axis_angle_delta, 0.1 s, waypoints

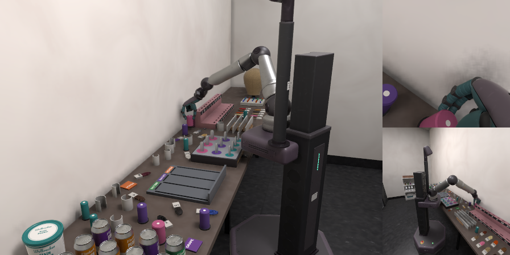R 664 46 79, -1 -1 -100, 86 52 -1, 33, tips 16 21 124, 24 69 126, 6 70 125, -10 40 60, -21 40 55. Base. Camera -758 1178 642, 74 -59 -33, -63 -77 -3

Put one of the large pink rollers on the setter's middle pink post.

position: -1.4 -0.1 5.7; rotation: 0.52 0.84 -0.14 0.1; gripper: 1.8; thumb: 0.0 1.2 -0.2; index: -0.1 -0.5 -0.1; middle: 0.0 -0.6 -0.2; ring: 0.0 0.1 -0.3; little: 0.0 0.0 -0.2
